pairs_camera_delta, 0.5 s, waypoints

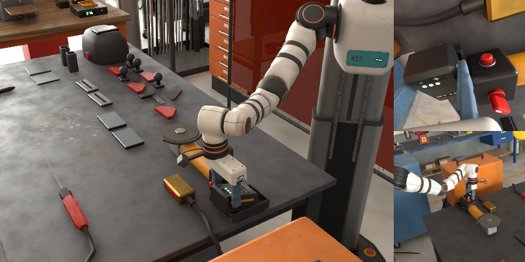R 60 149 1175, 10 84 53, -53 -41 75, 72. Camera 776, -2 -87 -50

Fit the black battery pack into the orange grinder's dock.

position x=+1 y=+1 z=+1 rotation rx=+0.0 ry=+0.0 rz=-0.1 grip=+12
